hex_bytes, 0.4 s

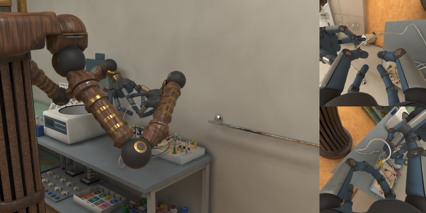R -80 443 1602, -53 69 49, 69 1 73, 0, tips 0 -7 163, 122 0 175, 0 8 163, -116 0 177. L -126 428 1686, 51 71 -49, -85 50 -17, 45, tips 0 32 179, 32 0 179, 0 -32 179, -32 0 179. Base. Camera 755, 0 24 97, 100 1 0

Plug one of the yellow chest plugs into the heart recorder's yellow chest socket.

465942A48800800800FF680080080080C8017FB8008008008008008007FF7FD805800800800C4F800800800800800800800800800800800800800800800
